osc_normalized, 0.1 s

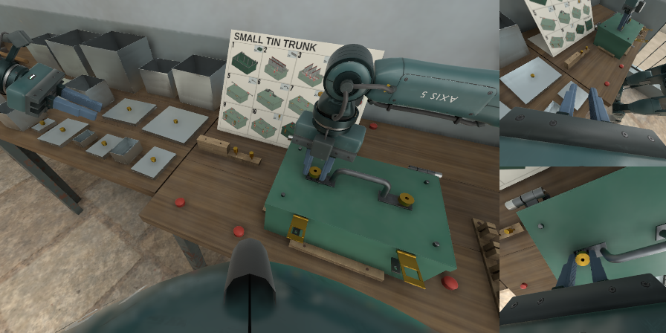R 415 -137 932, 0 0 -100, -46 -89 0, 24. L 537 352 998, 8 -82 -57, -100 -9 0, 24. Base. Head 0 48. Camera 108 0 1287, 67 0 -74, 0 -100 0

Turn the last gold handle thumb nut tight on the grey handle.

[0.000, 0.000, 0.000, -0.001, 0.000, -0.347, 0.99, 0.000, 0.000, 0.000, 0.000, 0.000, 0.000, 0.57, 0.000, 0.000, 0.000, 0.000, 0.000]
